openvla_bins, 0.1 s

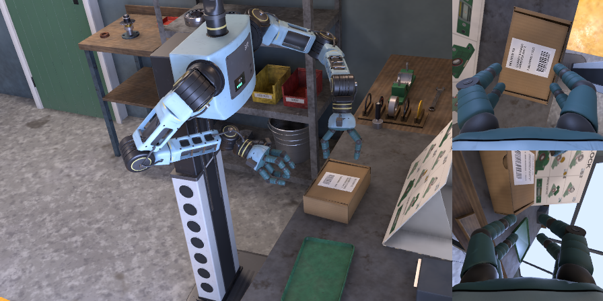R 189 73 1702, 83 52 -20, 25 -66 -71, 32, tips 18 -24 131, 19 24 131, -19 24 131, -19 -24 131. L 370 11 1731, 2 99 17, -95 -3 32, 79, tips 18 48 131, 19 -48 131, -19 -48 131, -19 48 131. Base. Camera 1160, -13 -82 -55

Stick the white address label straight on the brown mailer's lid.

128 128 128 128 128 128 74 128 128 128 128 128 128 128 128 128 128 128 128 129 125 129 129 128 128 181 128 128 128 128 128 128 128 128 128 128 128 128 128 128 128
